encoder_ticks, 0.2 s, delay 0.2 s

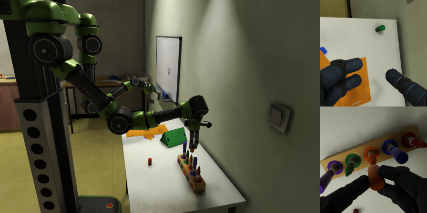R joints -3 34 73 37 -101 105, 663 -136 941, -1 -7 -100, -5 -100 7, 7, tips 0 -12 144, 12 14 146, -12 10 146. L joints 36 -10 127 23 -52 137, 478 471 980, 41 35 -84, 90 -2 43, 29, tips 0 24 145, 12 -22 146, -12 -22 146. Torso joints 654. Base. Camera 469 -1006 1458, 3 94 -34, 100 -2 3
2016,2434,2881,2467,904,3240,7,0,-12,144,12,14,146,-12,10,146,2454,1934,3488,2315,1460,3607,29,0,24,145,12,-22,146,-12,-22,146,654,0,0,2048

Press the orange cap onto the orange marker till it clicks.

2012,2428,2873,2454,921,3229,0,0,12,131,12,-9,135,-12,-10,136,2454,1935,3487,2314,1460,3607,29,0,24,146,12,-23,147,-12,-23,147,654,0,0,2048
